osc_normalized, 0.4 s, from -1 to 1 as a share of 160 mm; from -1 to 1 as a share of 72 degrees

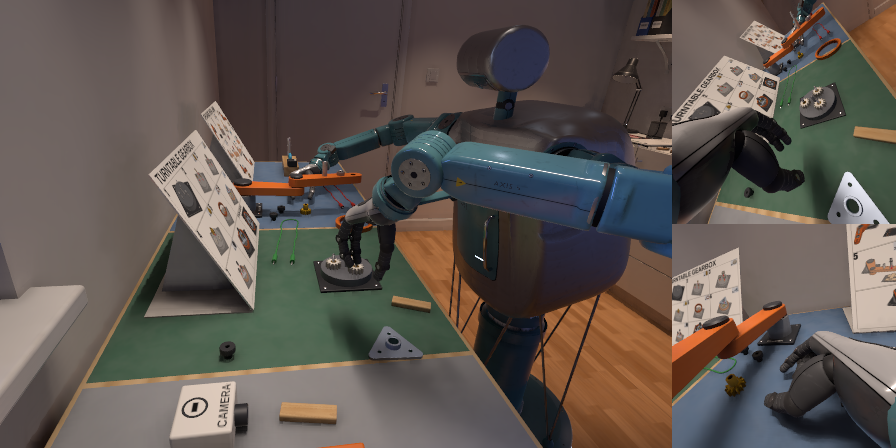R 549 -421 26, 3 82 -58, 100 -4 0, 24, tips 15 20 124, 15 74 126, 6 43 74. L 502 250 133, -1 0 -100, -50 87 0, 42, tips 15 -19 124, 24 -75 125, 6 -75 125. Base. Camera 658 799 440, -17 -91 -38, -99 17 5

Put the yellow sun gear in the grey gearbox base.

[-0.002, 0.122, -0.013, -0.001, 0.000, 0.052, 0.44, 0.000, 0.000, 0.000, 0.000, 0.000, 0.000, 0.000, 0.000, 0.000, 0.000, 0.000, 0.000, 0.000, 0.000, 0.000, 0.13, 0.000, 0.000, 0.000, 0.000, 0.000, 0.000, 0.000, 0.000, 0.000, 0.000, 0.000, 0.000]
